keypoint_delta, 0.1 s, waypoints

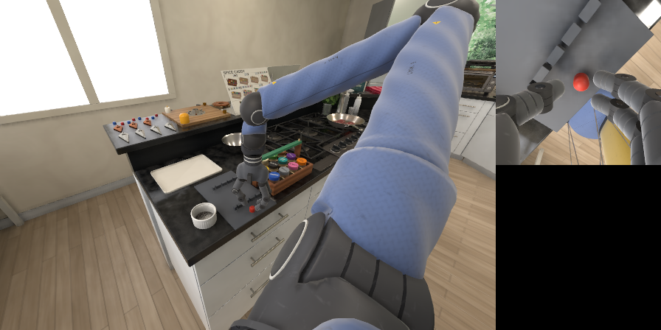R 13 499 546, -1 100 -1, 97 1 -25, 32, tips 0 -28 177, 15 27 178, -15 27 178. Base. Head -59 31. Camera 543, 0 52 85, 100 0 0

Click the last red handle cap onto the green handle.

R500504500505499498496499501t500504500i500496500m500496500 B500501500 E501500
